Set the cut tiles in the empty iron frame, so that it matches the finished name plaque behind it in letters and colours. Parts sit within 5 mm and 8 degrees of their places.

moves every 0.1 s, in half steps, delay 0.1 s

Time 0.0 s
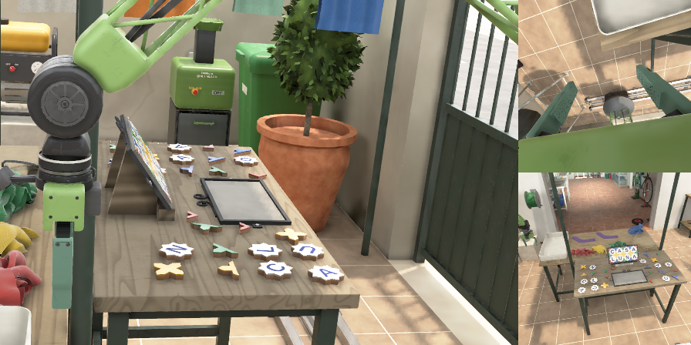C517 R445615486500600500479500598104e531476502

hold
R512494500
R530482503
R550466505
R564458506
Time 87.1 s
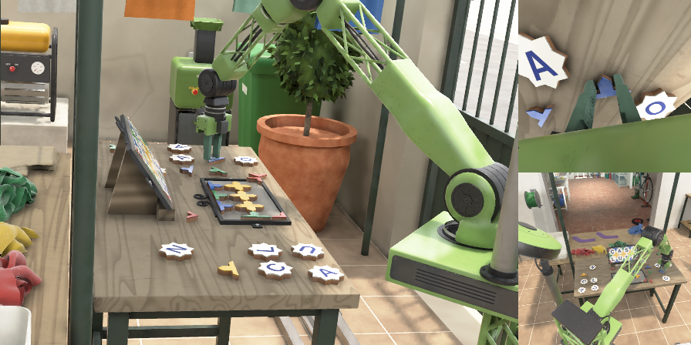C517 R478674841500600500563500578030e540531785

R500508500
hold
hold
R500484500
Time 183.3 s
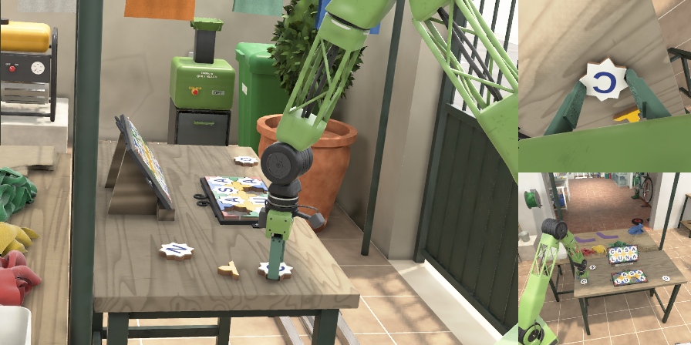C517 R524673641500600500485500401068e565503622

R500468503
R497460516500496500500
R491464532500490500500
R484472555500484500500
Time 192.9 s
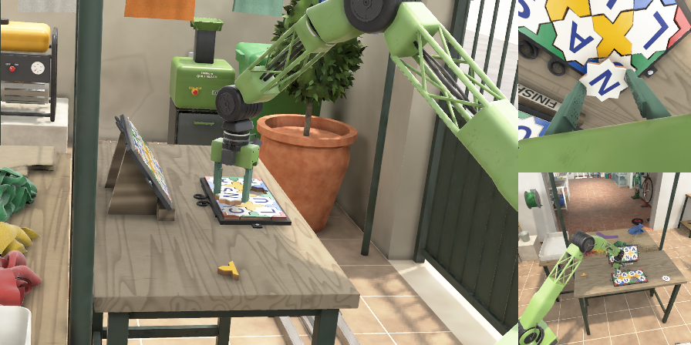C517 R498663730500600499592500461068e566529669

R539500596503484500500
R537500595500484500500
R537502595500484500500
R534504587500484500500
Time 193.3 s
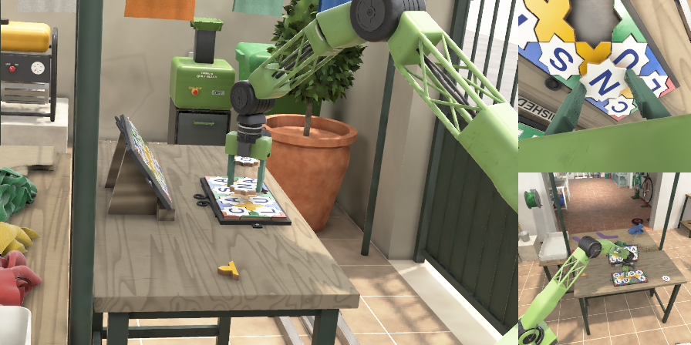C517 R506663749500600500596500471068e571534678

R530504576500486500500
R522506558502490501500
R514504539502492501500
R507502519
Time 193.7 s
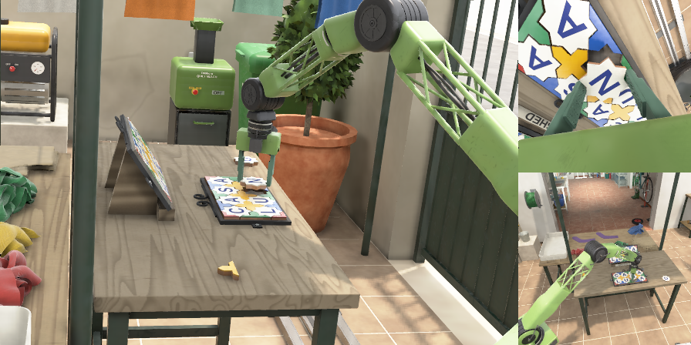C517 R512664763499600500598500481068e575540687

R502502510
hold
hold
hold
hold
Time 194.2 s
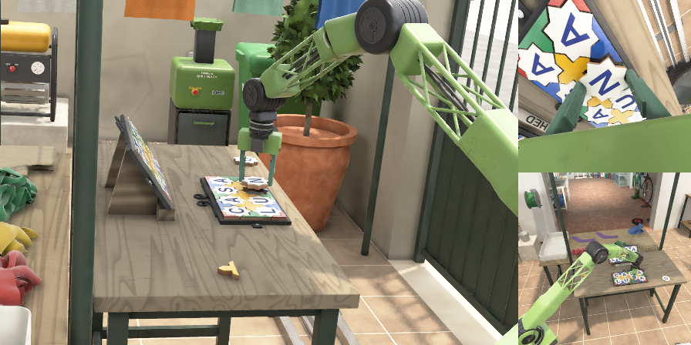C517 R512665765500600500598500482068e575542689

hold
R500506500
R500512500500498500500
R500518500
R500518500
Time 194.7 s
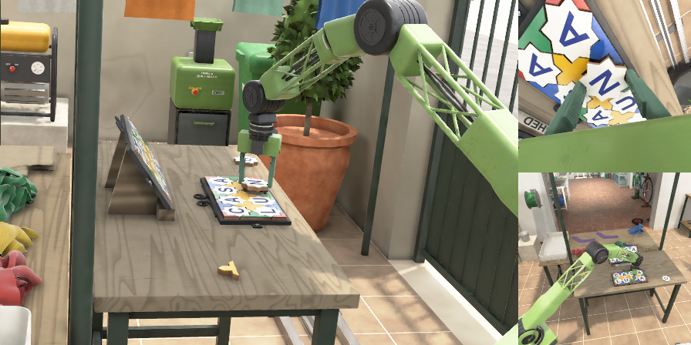C517 R512667765500600500598500483068e575543690

R500514500
R500510500
hold
hold
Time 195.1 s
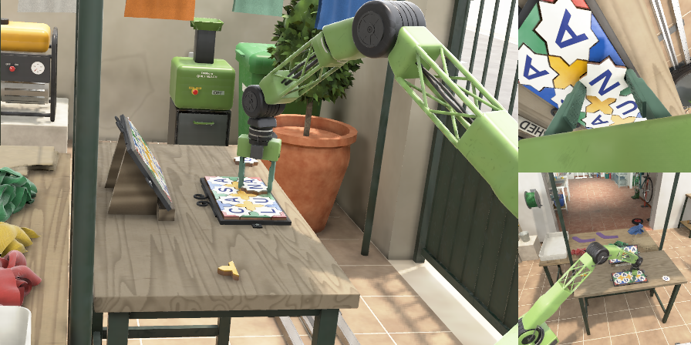C517 R512669765500600500598500483068e575544690

R500500500
hold
R500500500500500500510
R500500500500500500506
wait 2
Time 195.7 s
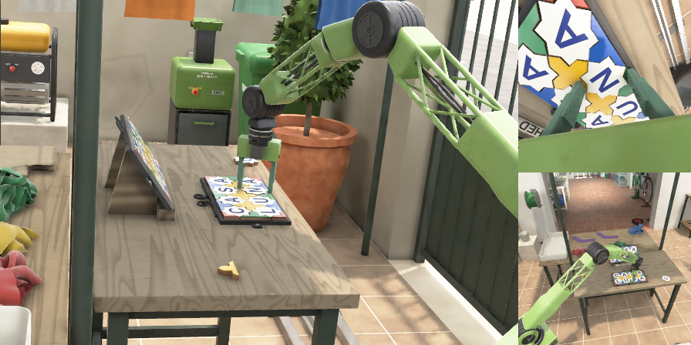C517 R512670765500600500598500483074e574544690

hold
hold
R500482500
R500464500
R503454500
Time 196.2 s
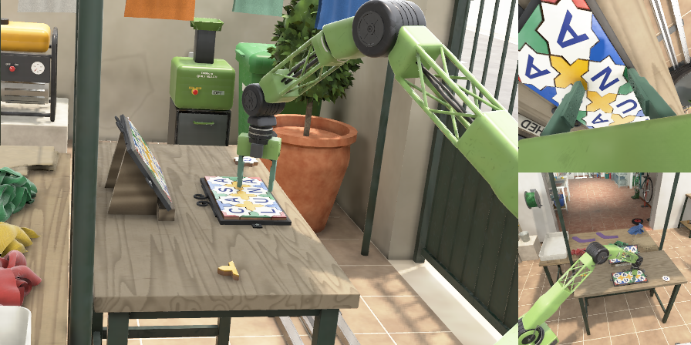C517 R512667765500600500598500483074e575544690

R507454501
R513440503
R516426503500500500530
R517416504
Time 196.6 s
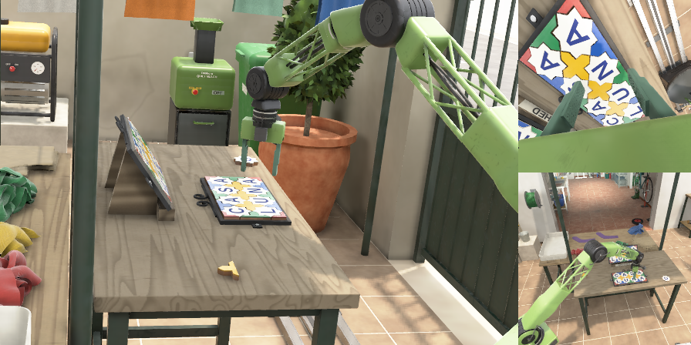C517 R514655766500600500598500483074e578538687

R519412503
R519418503
R516428503
R512446505
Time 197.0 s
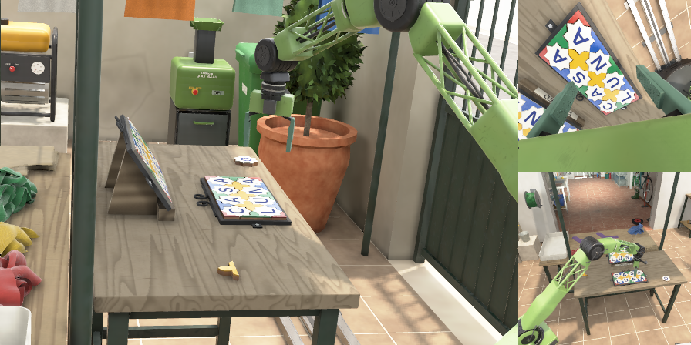C517 R518636766499600500599501483104e584528683

R509464502
R504482501
R500492500
R500496500
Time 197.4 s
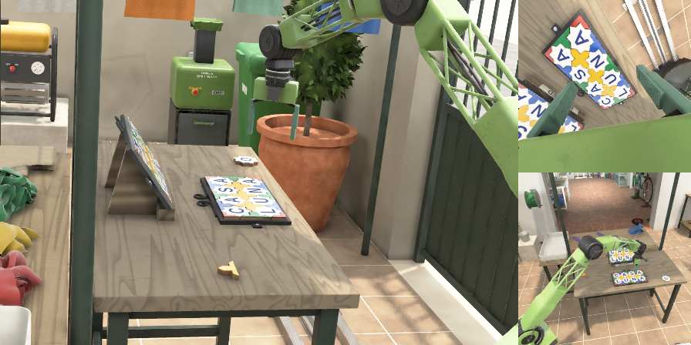C517 R520629767500600500598500483104e586525682

hold
hold
hold
hold
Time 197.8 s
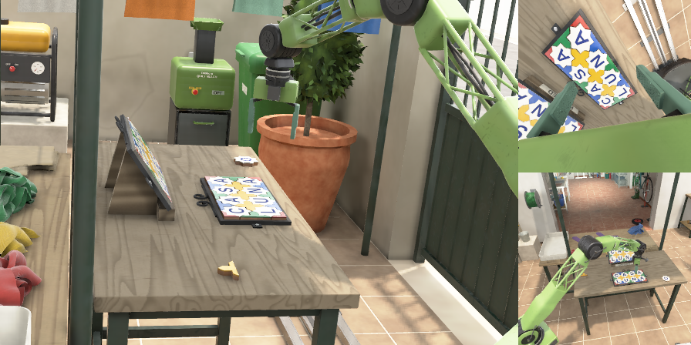C517 R520629767500600500598500483104e586525682

hold
hold
hold
hold
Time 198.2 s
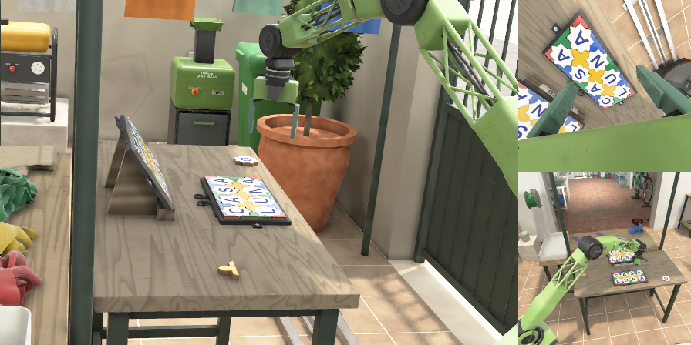C517 R520629767500600500598500483104e586525682

hold
hold
hold
hold
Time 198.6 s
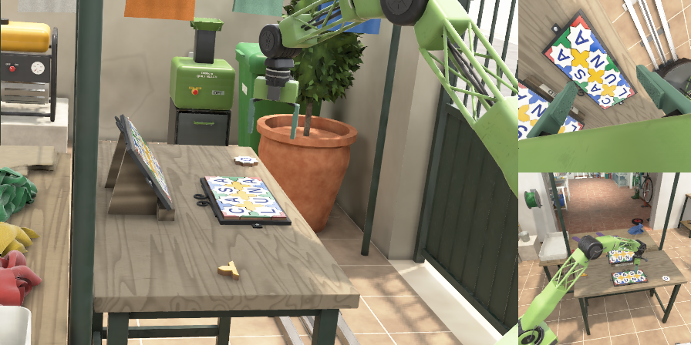C517 R520629767500600500598500483104e586525682

done
